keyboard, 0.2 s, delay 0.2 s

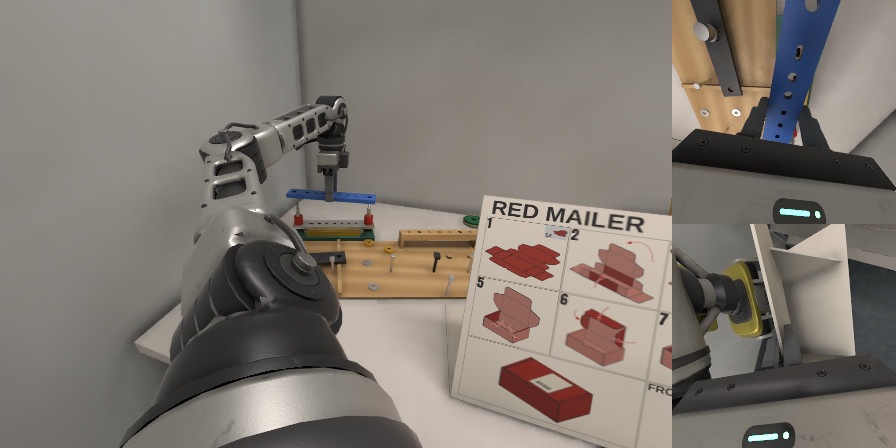R 224 232 -140, -54 81 20, 83 50 25, 3. L -13 258 639, 0 100 0, 18 0 98, 42. Base. Head 74 29. Camera 406, 0 48 88, 100 0 0

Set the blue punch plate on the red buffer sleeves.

R> x3 L> d3 f6 w11 q2 x10
